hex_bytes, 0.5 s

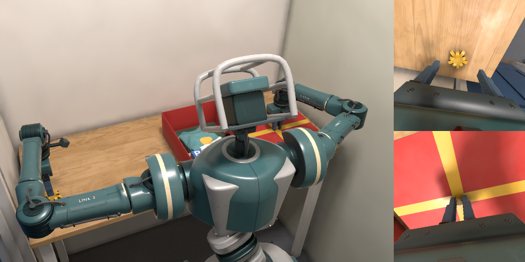R 363 999 1324, -1 100 1, 92 0 38, 15. L -483 934 911, 0 100 0, 41 0 -91, 90. Base. Camera 1033, 1 61 79, 100 -2 0

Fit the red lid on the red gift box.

7FE80073A800800800FFE7FF80081A8008008002F5800800800
